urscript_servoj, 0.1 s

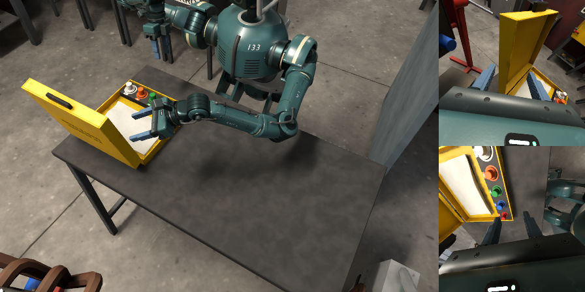R joints 138 82 -89 139 -53 101 -28, 253 -258 207, 20 18 -96, -98 -3 -21, 46. L joints 84 13 -53 72 81 -58 -2, 626 -69 267, 45 -78 -43, -83 -54 12, 68. Torso joints 249. Base. Camera 1063 474 1046, -52 -30 -80, -51 86 0
servoj([2.4043, 1.4354, -1.5506, 2.4192, -0.9245, 1.7552, -0.4972]) # right
rq_move(148) # right
servoj([1.4721, 0.2298, -0.9209, 1.2480, 1.4111, -1.0084, -0.0281]) # left
rq_move(98) # left
set_torso([0.249])
set_base([0.000, 0.000, 0.0000])

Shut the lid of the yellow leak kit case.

servoj([2.4007, 1.4383, -1.5523, 2.4217, -0.9281, 1.7519, -0.4996]) # right
servoj([1.4709, 0.1726, -0.8838, 1.1127, 1.4231, -0.9253, -0.0812]) # left
set_torso([0.250])
set_base([0.000, 0.000, -0.0001])
